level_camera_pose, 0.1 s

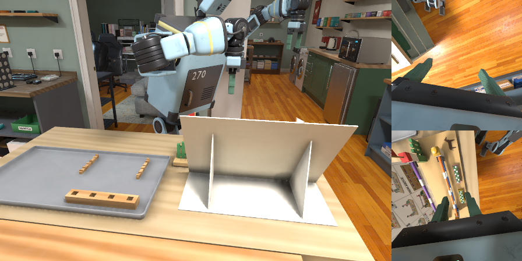R 135 224 911, 0 100 0, 13 0 99, 39. L 525 109 1402, 0 100 0, 68 0 73, 110. Base. Camera 1339, 0 40 92, 100 -1 0
R534556478500600500513500599039 L631527600500600500568500573110 B500500500

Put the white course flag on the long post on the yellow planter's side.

done
